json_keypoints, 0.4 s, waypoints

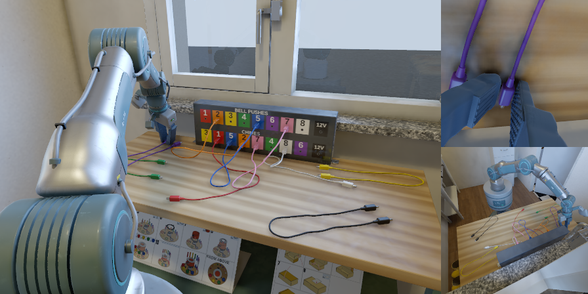R 622 571 17, 29 25 -92, -10 97 23, 17. Base. Camera -60 -317 460, 68 61 -40, 66 -75 -3
{"arm": {"points": [587.2, 540.9, 128.3, 623.8, 552.9, 13.2, 620.2, 588.7, 21.7]}, "base": [0.0, 0.0, 0.000]}

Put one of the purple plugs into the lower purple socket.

{"arm": {"points": [587.2, 540.9, 124.3, 623.0, 561.1, 11.1, 621.0, 580.5, 15.7]}, "base": [-0.2, 0.8, 0.000]}
